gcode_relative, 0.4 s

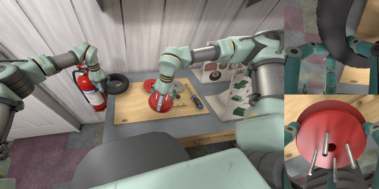R 402 -192 122, 0 0 -100, -88 -47 0, 111, tips 0 -65 147, 54 31 147, -54 32 147. L 600 132 88, 0 0 -100, 54 -84 0, 31, tips 0 35 147, 12 -11 143, -15 -10 143. Base. Head -13 49. Camera 105 -18 554, 63 -14 -76, -22 -98 0

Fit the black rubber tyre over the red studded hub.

T1 G91 G1 X29.9 Y68.3 Z-21.7 A-0.2 B0.0 C3.4 S95.8
T2 G91 G1 X0.1 Y0.4 Z-0.1 A-0.3 B0.0 C0.0 S16.2
